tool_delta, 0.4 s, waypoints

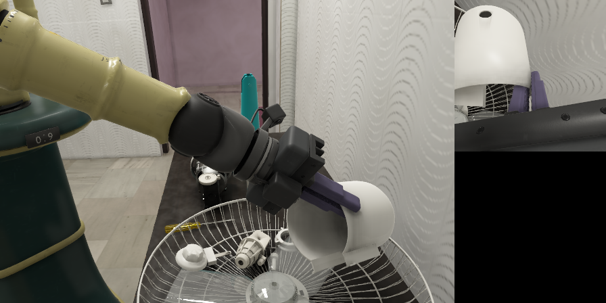R 143 246 359, 85 52 -8, 47 -83 -30, 6. Camera 1181, -2 41 91, 100 6 0

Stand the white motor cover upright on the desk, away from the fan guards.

R556514498516513500494
